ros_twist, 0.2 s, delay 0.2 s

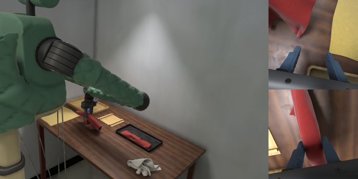R 547 183 115, 0 0 -100, -100 -1 0, 37. L 637 328 85, -54 -1 -84, -4 100 2, 55. Base. Camera -443 -1088 957, 71 60 -35, 67 -74 9

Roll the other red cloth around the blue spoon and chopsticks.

right_twist: {linear: {x: 0.045, y: -0.127, z: 0.029}, angular: {x: 0.00, y: 0.00, z: 0.00}}
right_gripper: {position: 0.036}
left_twist: {linear: {x: 0.000, y: 0.000, z: 0.000}, angular: {x: 0.00, y: 0.00, z: 0.00}}
left_gripper: {position: 0.055}
cmd_vel: {linear: {x: 0.000, y: 0.000}, angular: {z: 0.00}}
